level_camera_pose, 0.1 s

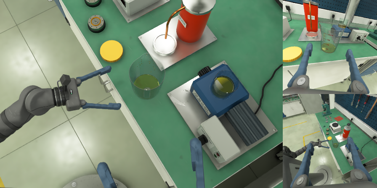R 12 458 44, -18 52 84, 97 -7 24, 124. L -101 979 341, 94 24 26, 26 -1 -96, 124. Camera 1069, 0 95 31, 100 0 0
R503615261482552584597493524124 L475745335594524526526499404124

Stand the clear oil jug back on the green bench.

done
